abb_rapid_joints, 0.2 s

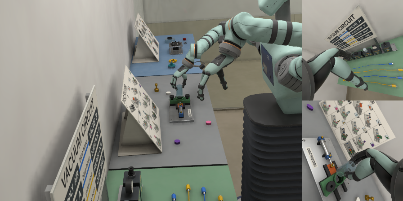R joints 54 80 -55 123 71 -65 60, 478 -253 121, 3 -8 -100, 92 38 0, 26, tips 13 20 104, 20 59 105, 6 58 105. L joints 39 132 -20 97 -97 84 -164, 400 520 442, 0 0 -100, -82 -57 0, 81, tips 13 10 103, 18 -89 104, 3 -90 105. Torso joints 242. Base. Camera 530 1565 922, 5 -90 -43, -100 -2 -7
T_ROB_R: MoveAbsJ [54.0,79.5,-55.0,123.3,70.8,-64.9,60.4], vmax, fine, tool0;
T_ROB_R: g_MoveTo 26.2;
T_ROB_R: Set_thumb [13.0,19.6,104.2];
T_ROB_R: Set_index [19.9,59.0,105.1];
T_ROB_R: Set_middle [5.5,57.9,104.9];
T_ROB_L: MoveAbsJ [38.6,132.4,-19.8,97.5,-97.2,84.2,-163.5], vmax, fine, tool0;
T_ROB_L: g_MoveTo 80.6;
T_ROB_L: Set_thumb [12.8,10.3,103.3];
T_ROB_L: Set_index [17.8,-89.0,104.3];
T_ROB_L: Set_middle [3.4,-89.5,105.3];
Set_torso [241.5];
Set_base [0.0,0.0,0.0];

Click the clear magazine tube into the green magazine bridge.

T_ROB_R: MoveAbsJ [51.6,81.9,-54.7,121.9,70.3,-60.8,56.5], vmax, fine, tool0;
T_ROB_R: g_MoveTo 11.2;
T_ROB_R: Set_thumb [14.9,43.3,96.2];
T_ROB_R: Set_index [18.9,47.6,102.1];
T_ROB_R: Set_middle [5.1,46.5,100.6];
T_ROB_L: MoveAbsJ [38.4,132.3,-19.6,97.4,-97.3,84.2,-163.5], vmax, fine, tool0;
T_ROB_L: Set_thumb [12.7,10.3,103.3];
Set_base [0.2,0.1,0.0];
